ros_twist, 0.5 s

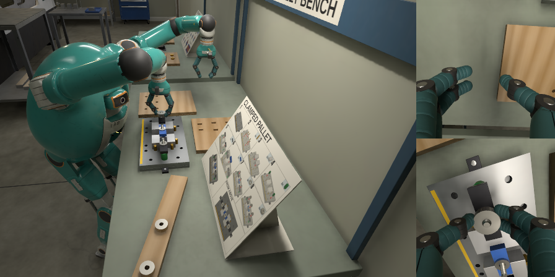R 303 73 89, 0 1 -100, 98 21 0, 25, tips 0 -22 145, 12 19 146, -12 23 147. L 418 346 176, -1 0 -100, -90 -44 1, 36, tips 0 28 146, 12 -26 146, -12 -26 147. Base. Camera 769 -869 663, -21 80 -56, 96 28 3

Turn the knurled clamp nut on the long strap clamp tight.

right_twist: {linear: {x: 0.000, y: 0.000, z: 0.000}, angular: {x: 0.00, y: 0.00, z: 0.00}}
right_gripper: {position: 0.030}
right_thumb: {thumb_x: 0.000, thumb_y: -0.050, thumb_z: 0.019}
right_index: {index_x: 0.000, index_y: 0.039, index_z: 0.014}
right_middle: {middle_x: 0.000, middle_y: 0.048, middle_z: 0.015}
left_twist: {linear: {x: 0.000, y: 0.000, z: 0.000}, angular: {x: 0.00, y: 0.00, z: 0.00}}
left_gripper: {position: 0.037}
left_thumb: {thumb_x: 0.000, thumb_y: 0.000, thumb_z: 0.000}
left_index: {index_x: 0.000, index_y: 0.000, index_z: 0.000}
left_middle: {middle_x: 0.000, middle_y: 0.000, middle_z: 0.000}
cmd_vel: {linear: {x: 0.000, y: 0.000}, angular: {z: 0.000}}
